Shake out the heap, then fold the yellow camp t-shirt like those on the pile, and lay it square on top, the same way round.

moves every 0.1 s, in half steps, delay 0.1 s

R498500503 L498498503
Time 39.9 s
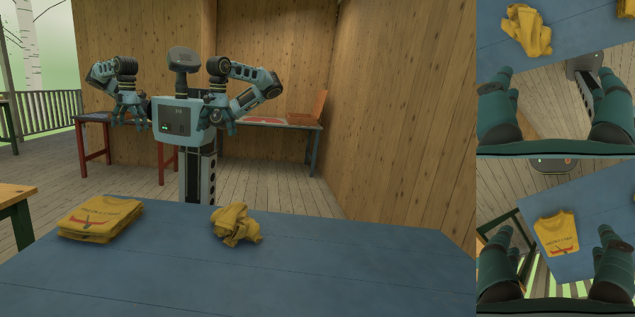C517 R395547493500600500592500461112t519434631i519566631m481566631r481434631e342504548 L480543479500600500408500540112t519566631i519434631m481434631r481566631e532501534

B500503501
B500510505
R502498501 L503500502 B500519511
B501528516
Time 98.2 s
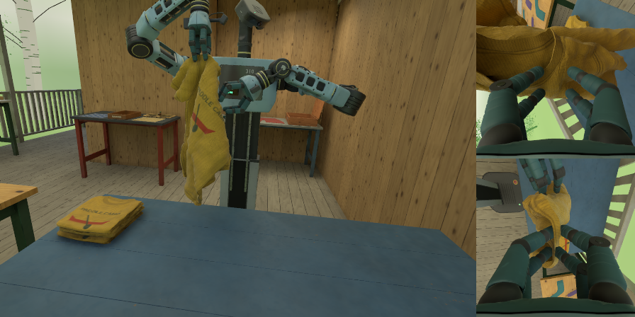C517 R466482470507598482487483402000t518497631i519511631m481504632r481489631e404469507 L487518467418555484550582527031t519523631i519477631m481476631r481523631e603511493

Le448596515
L503500502502498501500t500508500i500492500m500493500r500508500e446588518
L515496503506496502500t500515500i500485500m500485500r500515500e471558521
L529494503513494506500m500486500
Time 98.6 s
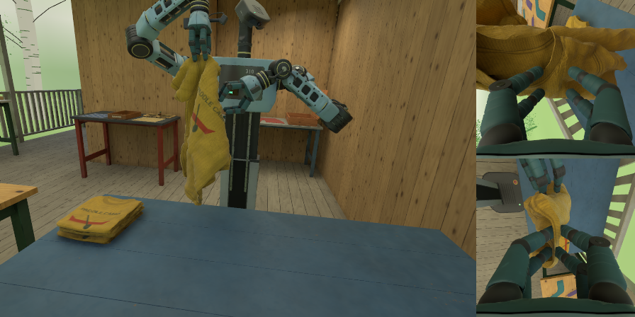C517 R466482470507598482487483402000t518497631i519511631m481504632r481489631e404469507 L488518467418555484550582528037t519527631i519474631m481474631r481526631e595528495

L548488504520490509500
L563486505526488511500i500496500
L568486504531486512500
L565490504534486511500
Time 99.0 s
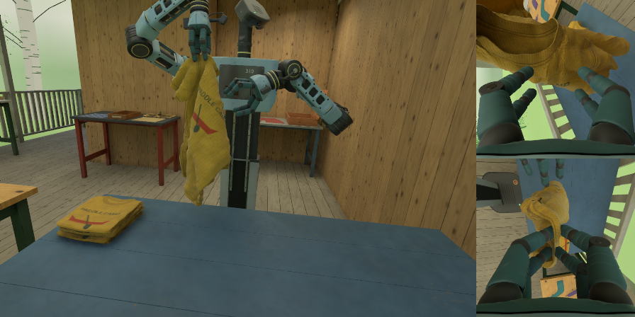C517 R466482470507598482487483402000t518497631i519511631m481504632r481489631e404469507 L497516468416553486543580542059t519538631i519463631m481462631r481537631e598531501

L557494503535486512500
L549496503534488514500
L542498503533488516500
L539502503533488516500
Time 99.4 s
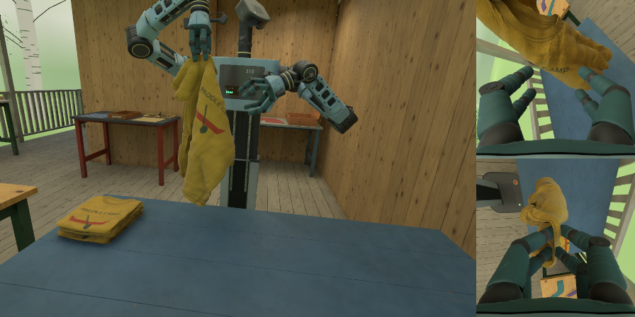C517 R466482470507598482487483402000t518497631i519511631m481504632r481489631e404469507 L507515468413548490532572561060t519538631i519462631m481462631r481538631e607531509

L538504505533488516500
L538506505533488516500
L537508504533488516500
L532510503533488516500
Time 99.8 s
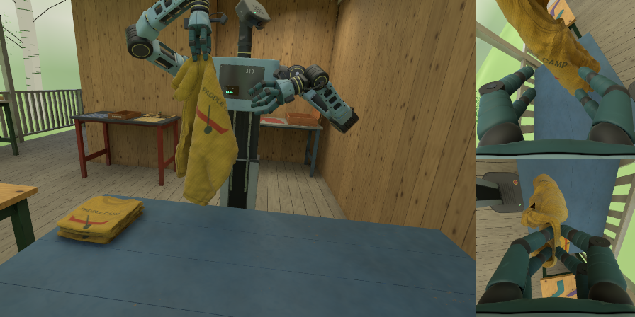C517 R467482470507598482487483402000t518497631i519511631m481504632r481489631e404469507 L514516468409541492520560577060t519538631i519462631m481462631r481538631e611532517

L529512503533488516500
L528514502533488516500
L527518504533488516500
L524520504532488517500
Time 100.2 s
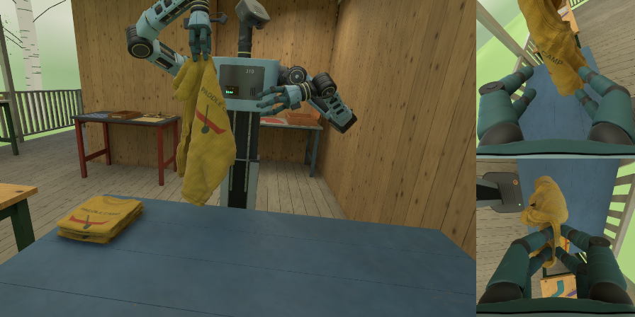C517 R467482470507598482487483402000t518497631i519511631m481504632r481489631e404469507 L520518468406533493509544589060t519538631i519462631m481462631r481538631e613533525

L519522504532488517500
L515522503531490515500
L510522502530490513500
L505522503526492511500
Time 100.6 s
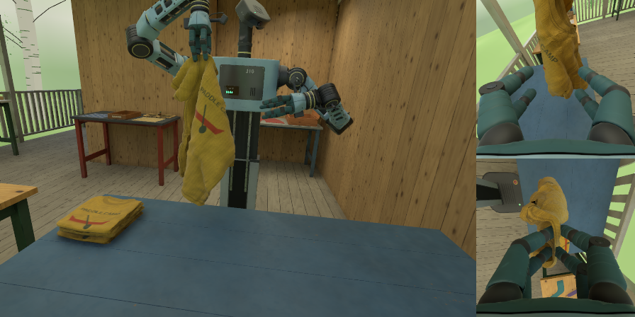C517 R467482470507598482487483402000t518497631i519511631m481504632r481489631e404469507 L523522468404525492498525597060t519538631i519462631m481462631r481538631e613536533

L502518504520492509500
L500512503513494506500
L500506503
hold
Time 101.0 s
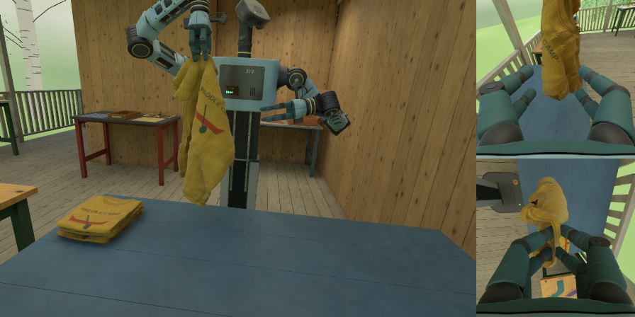C517 R467482470507598482487483402000t518497631i519511631m481504632r481489631e404469507 L524525468403520490493513599060t519538631i519462631m481462631r481538631e612538537

hold
hold
hold
hold
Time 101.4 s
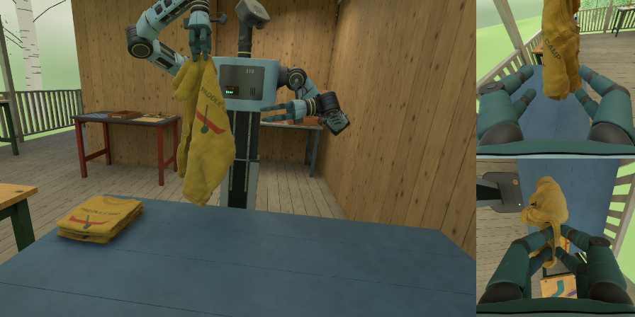C517 R467482470507598482487483402000t518497631i519511631m481504632r481489631e404469507 L524525468403520490493513599060t519538631i519462631m481462631r481538631e612538538

hold
hold
hold
L498500503502500501500
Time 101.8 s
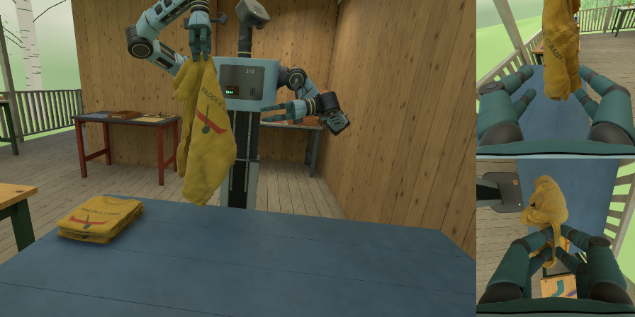C517 R467482470507598482487483402000t518497631i519511631m481504632r481489631e404469507 L524525468403521490493513599060t519538631i519462631m481462631r481538631e612538538

hold
hold
L500498503
hold
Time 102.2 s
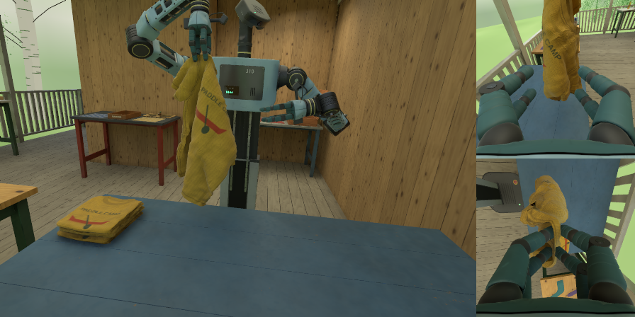C517 R467482470507598482487483402000t518497631i519511631m481504632r481489631e404469507 L524525468403520490493512599060t519538631i519462631m481462631r481538631e612539538

hold
hold
hold
hold
hold
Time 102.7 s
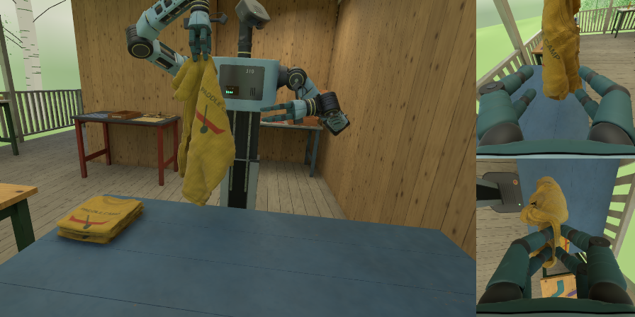C517 R467482470507598482487483402000t518497631i519511631m481504632r481489631e404469507 L524525468403520490493512599060t519538631i519462631m481462631r481538631e612539538

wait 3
R499500502500506500500
R500502500500512500500e498492506
R500506497500522497500e496484512
R499506494501528496500e493478517
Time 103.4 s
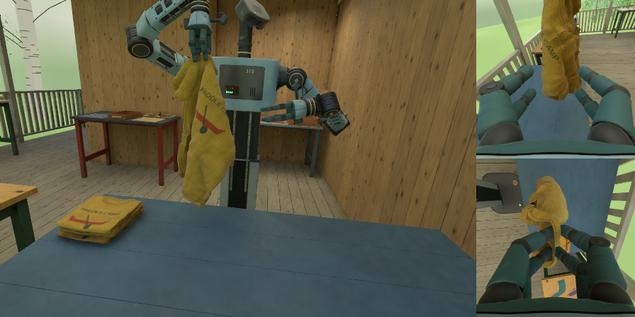C517 R467483470506598482484483403000t518497631i519511631m481504632r481489631e404469507 L524525468403520490493512599060t519538631i519462631m481462631r481538631e612539538

R499508494501532496500e495476518
R499506494501532496500e497474518
R498508496501532496500e499476516
R497508493501532496500e499482512
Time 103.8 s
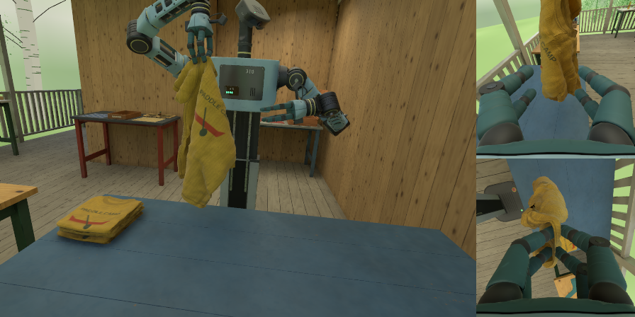C517 R467484468505598481466484407000t518497631i519512631m481504632r481489631e403464510 L524525468403520490493512599060t519538631i519462631m481462631r481538631e612539538

R499508494501532496500
R499508494501534496500
R499508494501534496500
R499508494501534496500
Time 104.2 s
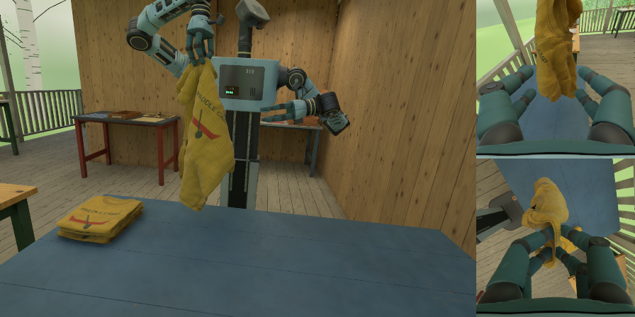C517 R467486467503598481448486416000t518497631i519512631m481503632r481489631e403462511 L524525468403520490493512599060t519538631i519462631m481462631r481538631e612539538

R499508494501532496500
R498508496501532496500
R498508496501532496500
R497508493501532496500
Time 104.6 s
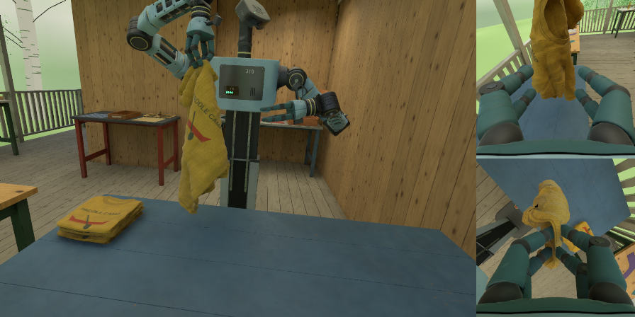C517 R466488465502598481431488429000t518497631i519512631m481503632r481489631e404462511 L524525468403520490493512599060t519538631i519462631m481462631r481538631e612539538

R497508493502532497500
R499508494502534497500
R499508494501534496500
R499508494501534496500
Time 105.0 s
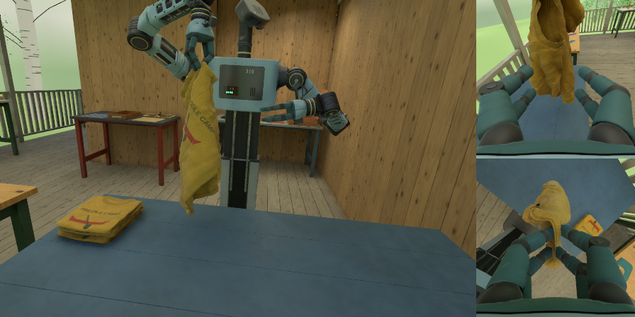C517 R466489464501598483418491444000t518498631i519512631m481503632r481489631e404462510 L524525468403520490493512599060t519538631i519462631m481462631r481538631e612539538

R499508494501532496500
R499508494501532496500e506494499
R497508493501532496500
R497508493501532496500
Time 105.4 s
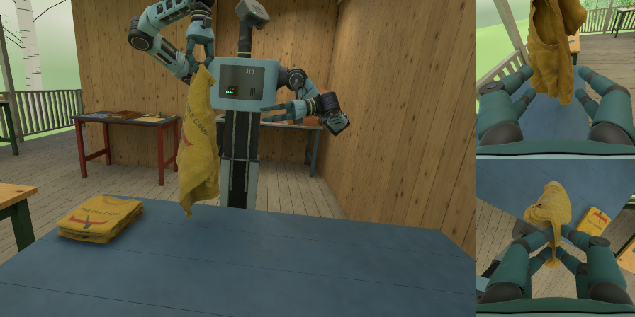C517 R466491462500599483408493462000t518498630i519512631m481503631r481489631e405462510 L524525468403520490493512599060t519538631i519462631m481462631r481538631e612539538

R499508494501534496500
R499508494501534496500
R499508494501534496500
R499508494502532497500
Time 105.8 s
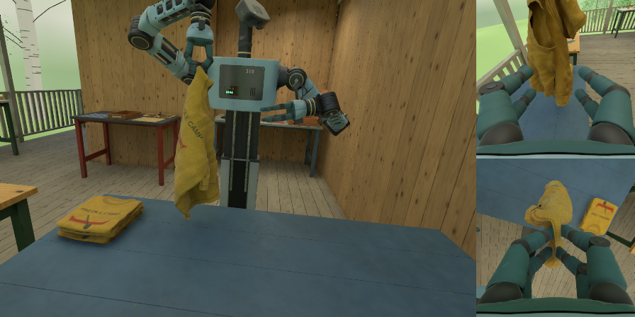C517 R466493460499599484402496482000t518498630i519512631m481504632r481489631e406461510 L524525468403520490493512599060t519538631i519462631m481462631r481538631e612539538

R499506494502530497500
R498506496502526497500
R497504498500520497500
R498504499500514497500
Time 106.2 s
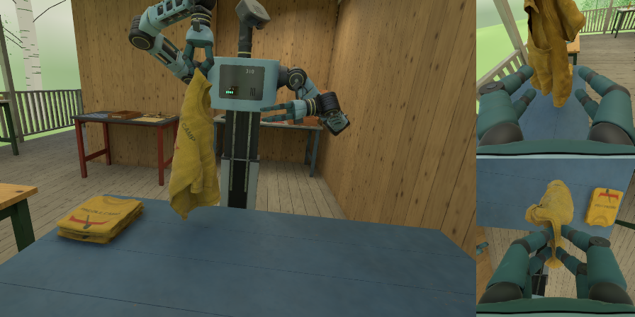C517 R466494459498599486400498501000t517498630i519512631m481503631r481489632e407461509 L524525468403520490493512599060t519538631i519462631m481462631r481538631e612539538

R499502502498508499500
R498500503500504500500r500545462
R498498503
hold
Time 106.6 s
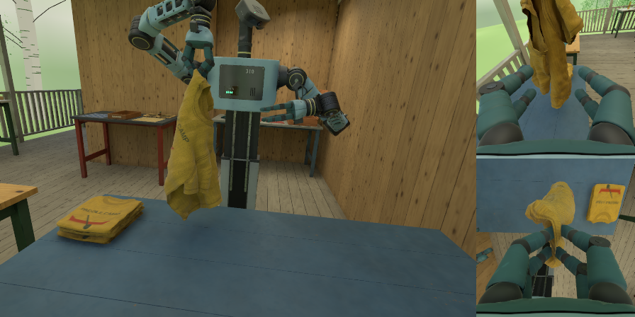C517 R466495458498599486400499508000t517498630i519511631m481503631r481489632e407461509 L524525468403520490493512599060t519538631i519462631m481462631r481538631e612539538

hold
hold
hold
hold
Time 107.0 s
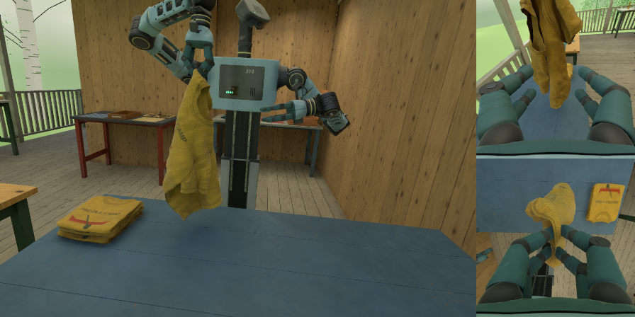C517 R466495458498599486400499508000t517498630i519511631m481503631r481489632e407461509 L524525468403520490493512599060t519538631i519462631m481462631r481538631e612539538

R495500504
hold
hold
hold
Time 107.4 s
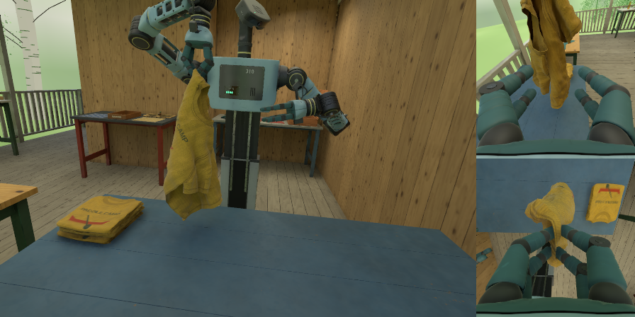C517 R466495458498599486400499508000t517498630i519511631m481503631r481489632e407462509 L524525468403520490493512599060t519538631i519462631m481462631r481538631e612539538

hold
hold
hold
hold
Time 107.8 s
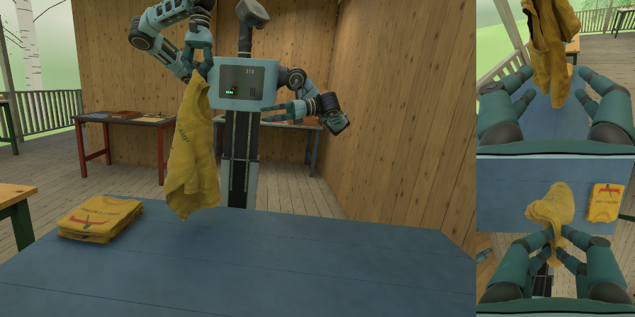C517 R466495458498599486400499508000t517498630i519512631m481503631r481489632e407462509 L524525468403520490493512599060t519538631i519462631m481462631r481538631e612539538

hold
hold
hold
hold
hold
hold
hold
hold
hold
hold
hold
Rm500459461
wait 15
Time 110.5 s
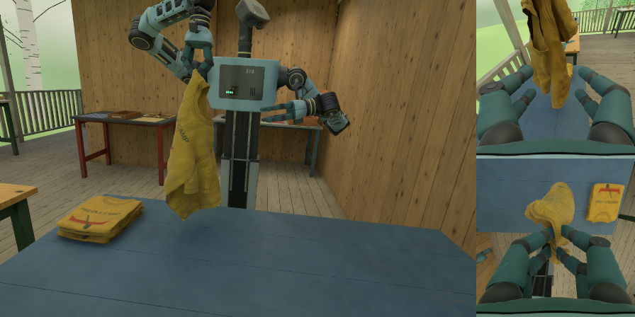C517 R466495458498599486400499508000t517498630i519512631m481502631r481489632e407462509 L524525468403520490493512599060t519538631i519462631m481462631r481538631e612539538

hold
hold
R499498504
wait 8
L488508499t500495500i500505500m500505500r500495500
L479520495500498503500
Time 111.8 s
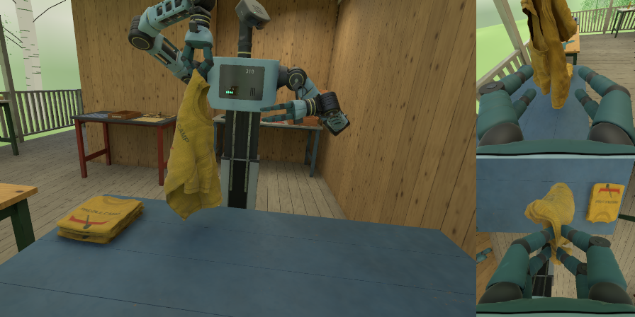C517 R466495459498599486400499508000t517498630i519512631m481502631r481489632e407462509 L524525468403520490493512599060t519538631i519462631m481462631r481538631e612539538

L464534489501496506500t500495500i500505500m500505500r500495500
L454544485500494507500t500495500i500505500m500505500r500495500
L448550483500494507500t500498500i500501500m500501500r500499500
L447552482501492508500t500491499i500514498m500514498r500487498
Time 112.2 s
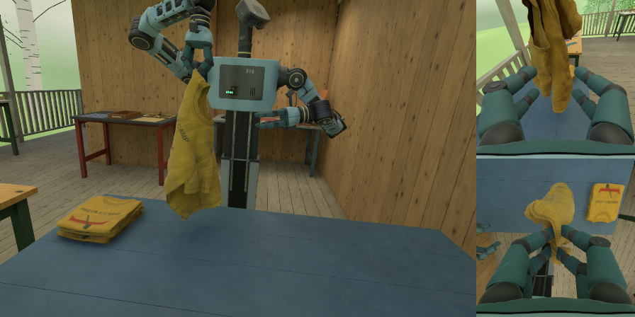C517 R466495459498599486400499508000t517498630i519512631m481502631r481489632e407462509 L518532466402517488490511599048t519532631i519468631m481468631r481532631e609542537

L447552482501492508500t500498500i500503500m500503500r500497500
L447552482501492508500t500488497i500518496m500517496r500482496
L447552482500494507500t500502501i500497501m500497501r500503501
L447552482500494507500
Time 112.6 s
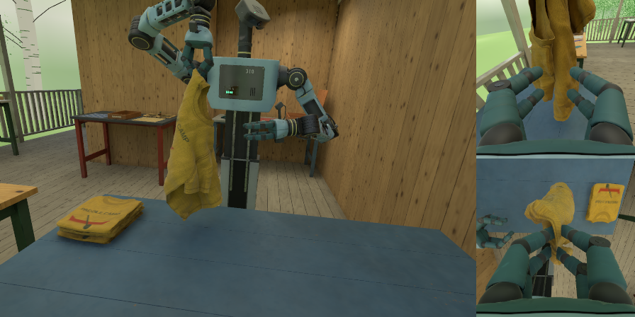C517 R466495459498599486400499508000t517498630i519512631m481502631r481489632e407462509 L508541462402511484485510598030t519524630i519478630m481478630r481522630e601548536

L447554482501494508500
L448552483501492508500
L451548486503492507500t500501500
L458542487501494506500
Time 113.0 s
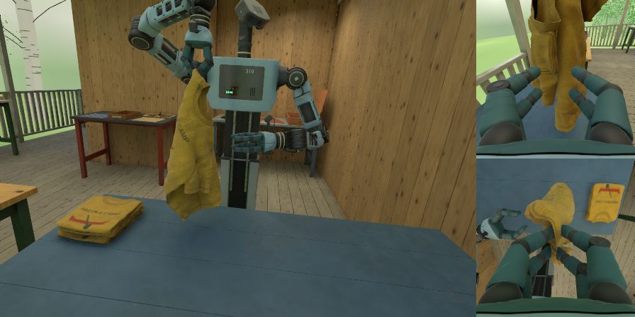C517 R465495459498599486400499508000t517498630i519512631m481502631r481489632e407462509 L498551458402506481481508598041t519529632i519472631m481472631r481529631e592554535

L466532489500496503500
L476524493500496503500
hold
L494506501
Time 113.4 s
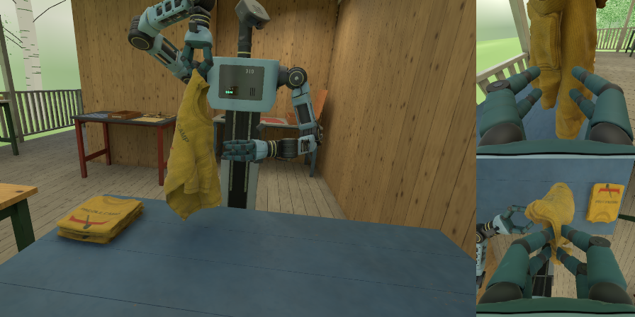C517 R465495459498599486400499508000t517498630i519512631m481502631r481489632e407461509 L492556456402503478478507597041t519529631i519472631m481471631r481529631e585557534

R500498503
hold
L500498503
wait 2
L496496502502496501500t500499500i500501500m500501500r500499500
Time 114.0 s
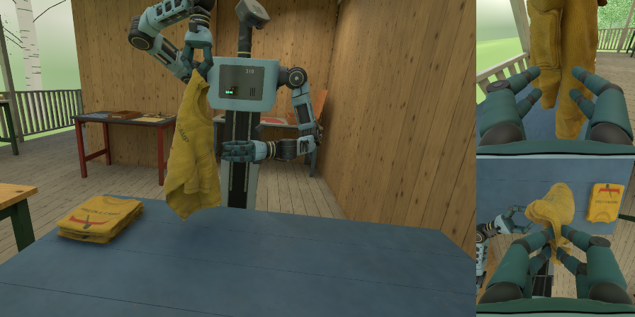C517 R465495458498599486400499508000t517498630i519512631m481502631r481489632e407462509 L492557456403503478478507597041t519529631i519472631m481471631r481529631e584557535

L489494502502494501500t500493498i500511498m500510498r500490498
L479492502503488502500t500497500i500502500m500503500r500497500
L472492502505484503500t500491498i500514497m500514497r500487497
L468492500505482503500t500501501i500497501m500498501r500502501
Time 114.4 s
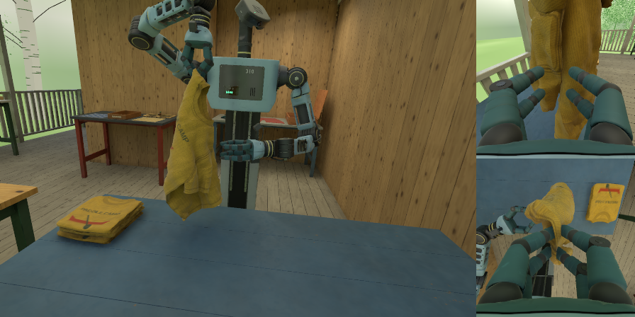C517 R465495458498599486400499508000t517498630i519512631m481502631r481489632e407462509 L490556456404503473473505596032t519525631i519477631m481476631r481524630e583557535

L467494499505482503500
L468496497505486503500t500504501i500493501
L468496497503490502500
L469498493m500498500
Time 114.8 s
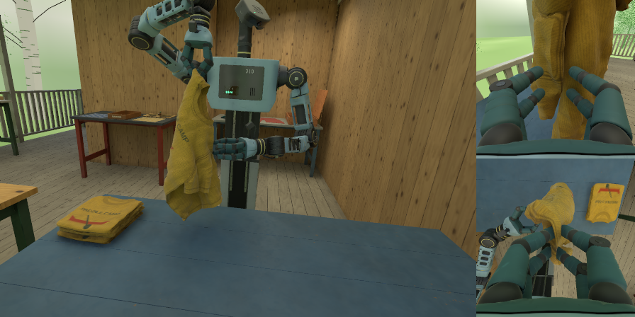C517 R465495459498599486400499508000t517498630i519512631m481502631r481489632e407462509 L484555455407502464464501593034t519526631i519475631m481476631r481525631e580559537

L470498491
L472498491
L477500491
L480500493
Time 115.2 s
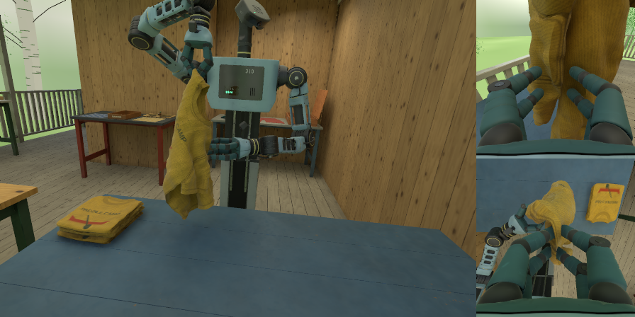C517 R465495458498599486400499508000t517498630i519512631m481502631r481489632e407462509 L478555453407502462462501593036t519526631i519474631m481474631r481525631e576559535

L486500495
hold
L497498500
hold
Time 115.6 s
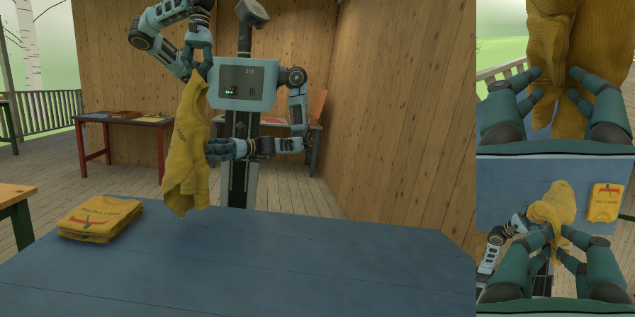C517 R465495459498599486400499508000t517498630i519512631m481502631r481489632e407461509 L476555452407502462462501593036t519526631i519474631m481474631r481525631e574560533

hold
hold
hold
hold
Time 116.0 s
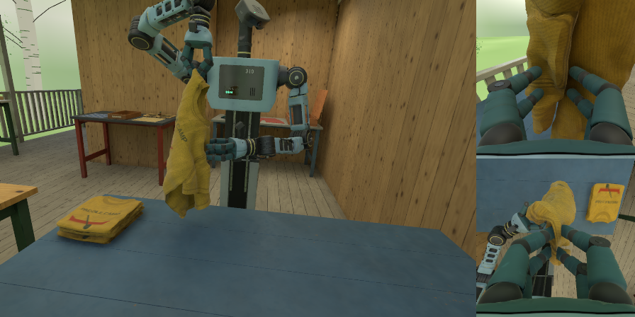C517 R465495459498599486400499508000t517498630i519512631m481502631r481489632e407462509 L476555452407502462462501593036t519526631i519474631m481474631r481525631e574560533

hold
hold
hold
hold
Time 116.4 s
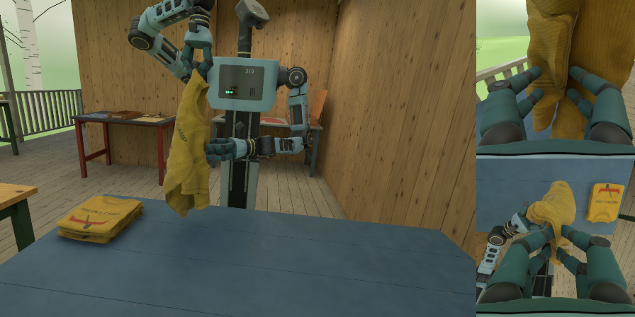C517 R465495459498599486400499508000t517498630i519512631m481502631r481489632e407462509 L476555452407502462462501593036t519526631i519474631m481474631r481525631e574560533

hold
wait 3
L499500502500496500500
L499500502502490501500
L496500502502482501500
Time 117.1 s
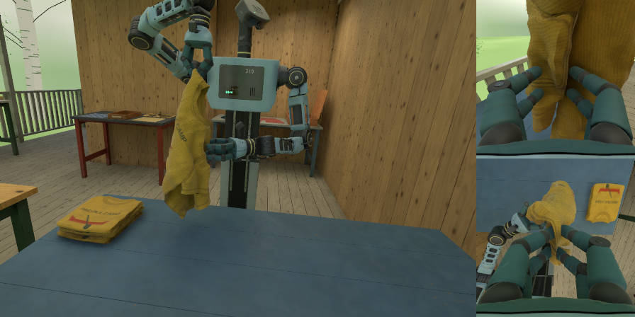C517 R465495458498599486400499508000t517498630i519512631m481502631r481489632e407462509 L476555451408502462462501592036t519526631i519474631m481474631r481525631e574560533

L493500503502476501500
L491500503502474501500
L491498503502474501500
L490498500502474501500
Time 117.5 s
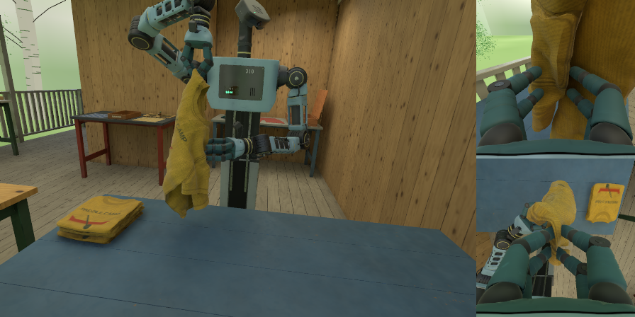C517 R465495459498599486400499508000t517498630i519512631m481502631r481489632e407462509 L475556451413502450450499587036t519526631i519474631m481474631r481525631e571561538

L490500500502472501500
L492500501502474501500
L494500501500478500500
L497500500500482500500
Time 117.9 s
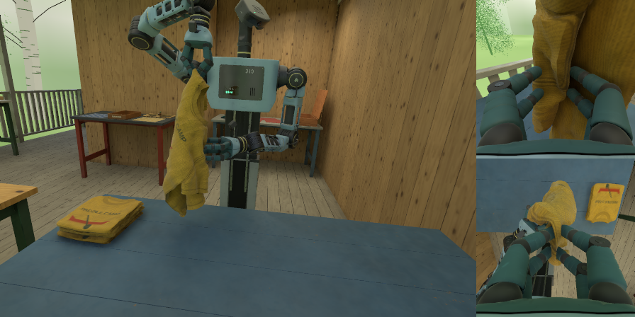C517 R465495459498599486400499508000t517498630i519512631m481502631r481489632e407462509 L473556451422502437437498578036t519526631i519474631m481474631r481526631e559562548

L499500502500488500500
L500500500500492500500
hold
hold
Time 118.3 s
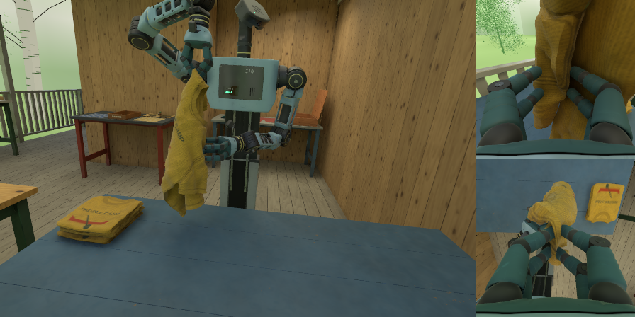C517 R465495459498599486400499508000t517498630i519512631m481502631r481489632e407462509 L472556450428502430430498572036t519526631i519474631m481474631r481526631e552561553

hold
L502498504
hold
hold
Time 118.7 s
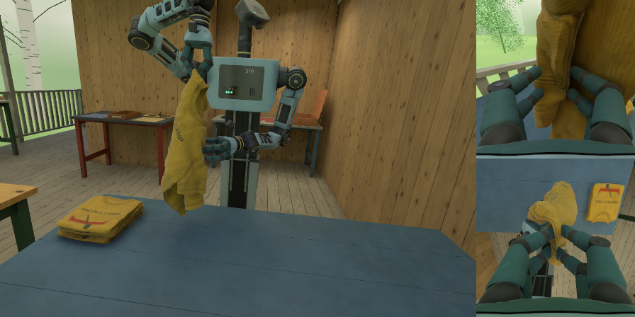C517 R465495458498599486400499508000t517498630i519512631m481502631r481489632e407462509 L472556450429502430430498571036t519526631i519474631m481474631r481526631e552560554

hold
hold
hold
hold
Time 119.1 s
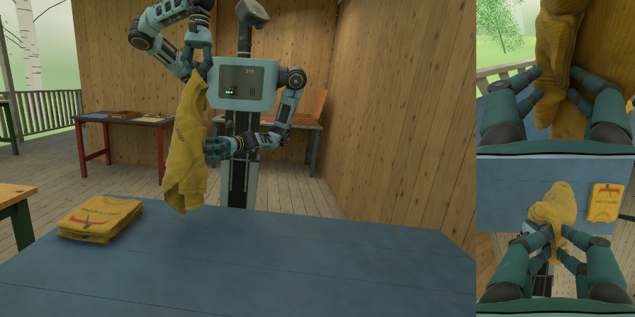C517 R465495459498599486400499508000t517498630i519512631m481502631r481489632e407462509 L472556450429502430430498571036t519526631i519474631m481474631r481526631e552560554

hold
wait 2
L500498500t500495500i500505500m500505500r500494500
L497498498t500489500i500511500m500511500r500488500
L495500497t500488500i500512500m500512500
